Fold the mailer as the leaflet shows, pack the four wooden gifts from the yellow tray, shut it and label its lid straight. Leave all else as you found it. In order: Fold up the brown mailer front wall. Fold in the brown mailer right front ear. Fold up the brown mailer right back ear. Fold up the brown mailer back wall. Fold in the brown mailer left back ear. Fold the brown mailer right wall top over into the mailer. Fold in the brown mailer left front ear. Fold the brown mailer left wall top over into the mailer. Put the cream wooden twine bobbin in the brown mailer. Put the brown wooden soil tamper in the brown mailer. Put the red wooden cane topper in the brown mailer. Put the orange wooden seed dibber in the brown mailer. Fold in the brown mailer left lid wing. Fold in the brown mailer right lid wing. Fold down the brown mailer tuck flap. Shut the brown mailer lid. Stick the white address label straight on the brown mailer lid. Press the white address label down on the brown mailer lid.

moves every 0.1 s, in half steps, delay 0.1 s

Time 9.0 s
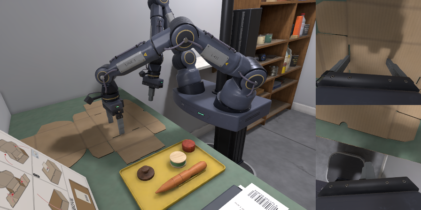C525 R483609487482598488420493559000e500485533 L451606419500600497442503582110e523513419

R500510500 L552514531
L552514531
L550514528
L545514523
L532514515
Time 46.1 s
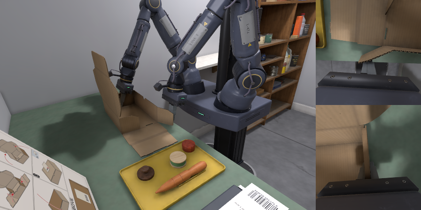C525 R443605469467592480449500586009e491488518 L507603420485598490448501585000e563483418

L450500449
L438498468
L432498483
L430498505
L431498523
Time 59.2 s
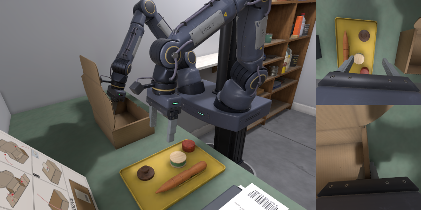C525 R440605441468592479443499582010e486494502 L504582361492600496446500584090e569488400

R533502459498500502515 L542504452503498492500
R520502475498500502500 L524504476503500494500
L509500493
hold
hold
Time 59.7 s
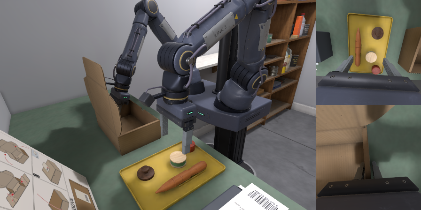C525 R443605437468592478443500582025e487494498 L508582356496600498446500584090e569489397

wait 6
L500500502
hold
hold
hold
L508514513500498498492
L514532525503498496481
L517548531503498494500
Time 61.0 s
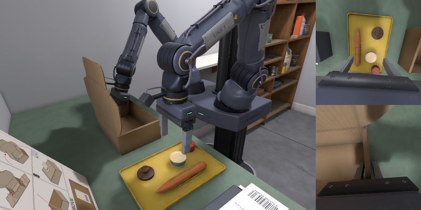C525 R443605437468592478443500582025e487494498 L509585358497600498445500584090e568489397

L517558531503496494500
L512560524503498496500
L506552511
L504544503
L502538502
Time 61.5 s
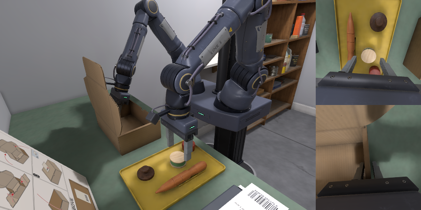C525 R443605437468592478443500582025e487494498 L512600363500600500444500583071e564492395

L500520502
L502506502
hold
L502498500500500500460
L500498500500500500460
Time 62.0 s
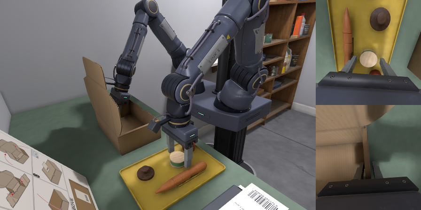C525 R443605437468592478443500582025e487494498 L512603363500600500444500583071e563493394

L500498500500500500460
hold
L500500502500500500460
L500500502500500500460
L502500502500500500490
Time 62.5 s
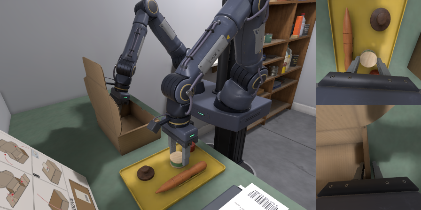C525 R443605437468592478443500582025e487494498 L512603363500600500444500583051e562493394

L502500502500500500490
L502500502500500500490
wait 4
R502480502 L500476500
R502454502499500504503 L500450502
R502418502497500506500 L490420509
R505400505497500506506 L479408517
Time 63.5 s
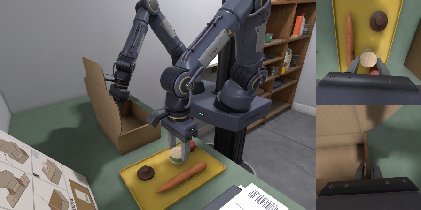C525 R444596437466591477443499582028e490491503 L511594363500600500444500583051e566490397

R501388506497498504500 L454414533
R501398506500492502500 L435436548
R492428509504482503500 L423456562
R490462513506470501500 L424470571
R487482516508464499500 L428482579
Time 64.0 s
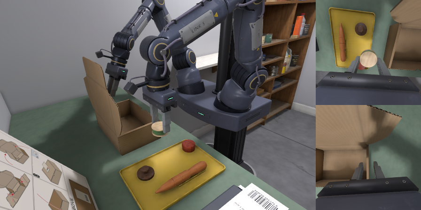C525 R442575439467591474433497574031e495486516 L495578376500600500444500583051e562489403

R487488516510464500503 L435490587
R488488514510464500500 L436496591500498502500
R488488514508464499505 L436498593
R487488516508464499500 L439498589
R487488516510462500505 L438498591500500500500
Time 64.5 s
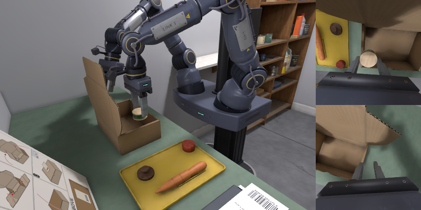C525 R438572443478594472411492545036e491488521 L476577402500600500443500582051e550491411

R487488516510462500500 L438498593
R490488514508464499500 L438498591
R489488516508464499500 L439498589
R489488516510464500503 L443504586
R487488516510464500500 L454534569
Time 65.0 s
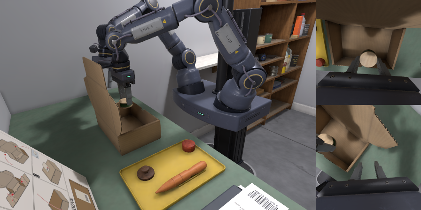C525 R435569447487596475401490513039e487490523 L460578425500600500443500582051e537497423

R488488514508464499500 L471568544
R488488514508464499500 L486594522
R490488514510464500500e477516502 L497596506
R489488516510464500500 L504584499
R487488516510464500503 L502562498500500500514
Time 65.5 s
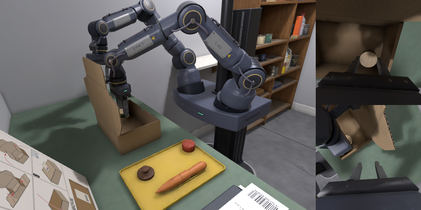C525 R432566451495598479402491483039e482494524 L457599429500600500443500582051e528505425

R487488516508464499500 L502532500500500500512
R489488516508462499504
R487486516510464500500
R484486510510466500500
R464484486508472501500
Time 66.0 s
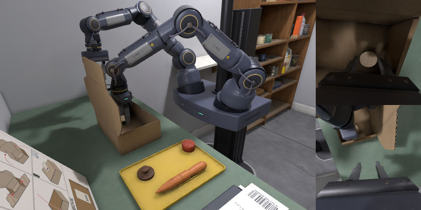C525 R427563455502599487414495449043e478497522 L457603429500600500443500582063e526507425

R445482463506480501500
R445484450502490500500
R460488459
R480492476 L504498501
hold
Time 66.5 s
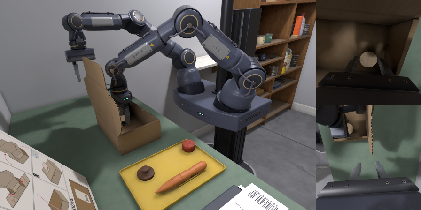C525 R416560446503599489418496443043e470507508 L457603429500600500443500582063e526507425

hold
hold
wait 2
R504498499 L502498498
L505498497
hold
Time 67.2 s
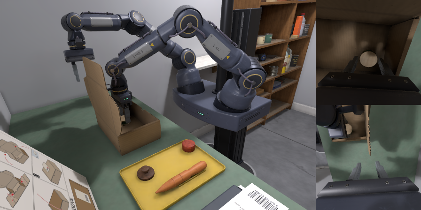C525 R416560446502599489417496444043e470507508 L457603429500600500443500582063e526507425

hold
hold
L502476500
L502450500
L502422500
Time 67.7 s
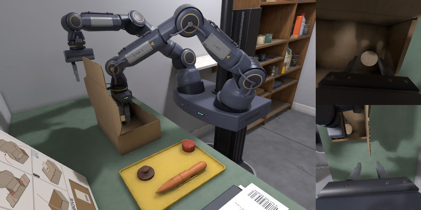C525 R416560446502599489418496444043e470507508 L457598429500600500443500582063e528505425

L502406498
L508398491
L517404483
L537438457
L556472430
